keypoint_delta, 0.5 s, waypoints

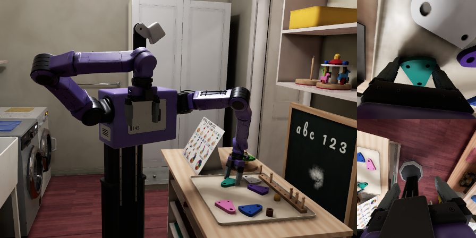R -120 246 1124, 0 100 0, -81 0 -59, 94. L 316 686 1674, -17 98 -9, 48 0 -88, 82. Base. Camera 1505, 1 21 98, 100 -3 0

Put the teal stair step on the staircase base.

R500500500 L507475508485500509514500501 B500500500
